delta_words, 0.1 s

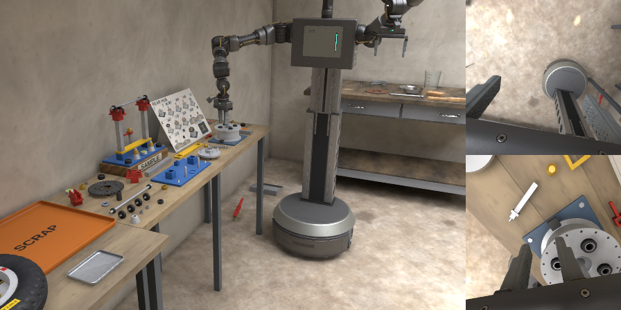R -56 647 2261, 0 100 0, -68 0 74, 33. L 726 246 1989, 0 100 0, -92 0 38, 110. Base. Camera 785, 0 35 94, 100 0 0

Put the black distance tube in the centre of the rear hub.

R left 3 down 1 away 2 tipaway 0 L left 5 up 1 tipaway 0 B509500498
